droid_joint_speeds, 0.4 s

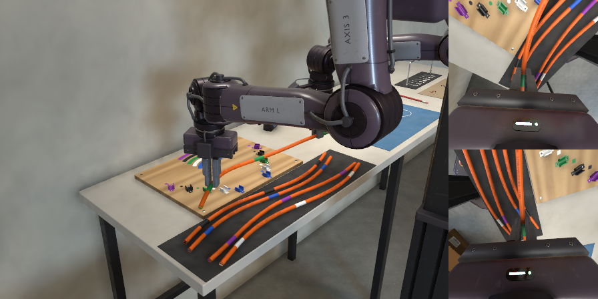R joints -18 13 -5 105 -69 -79 5, 299 -184 897, 0 0 -100, 95 -30 0, 8. L joints -17 2 0 103 -27 -85 -39, 351 202 897, 0 1 -100, -92 -39 0, 8. Torso joints 945. Base. Camera -238 825 1385, 60 -68 -43, -76 -65 -3

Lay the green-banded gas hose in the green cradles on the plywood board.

[0.29, -0.26, 0.02, -0.27, 0.48, -0.21, 0.40, 1.00, 0.33, -0.03, -0.20, -0.28, 0.44, -0.06, 0.51, 1.00, 0.000, 0.000, 0.000, 0.000]
